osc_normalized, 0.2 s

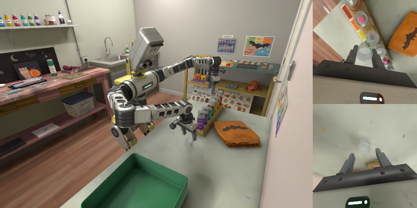R 456 -94 66, 7 25 -97, -95 30 0, 62. L 442 297 191, -1 -1 -100, 68 -73 0, 40. Base. Camera 718 -777 632, -51 73 -45, 83 56 -4

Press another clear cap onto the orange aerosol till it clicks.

[0.000, 0.000, 0.000, 0.000, 0.000, 0.000, -0.13, 0.128, 0.224, 0.000, 0.000, 0.000, 0.000, 0.36, 0.000, 0.000, 0.000]
